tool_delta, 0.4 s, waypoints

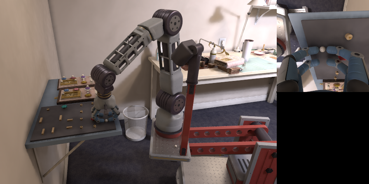R -153 550 827, -6 97 24, -97 0 -24, 17, tips 18 -17 131, 18 17 131, -18 17 131, -18 -17 131. Base. Camera 1382, 0 44 90, 100 0 0

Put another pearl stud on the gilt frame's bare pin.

R500500501500500500491t500505500i500495500m500495500r500505500 B500500500
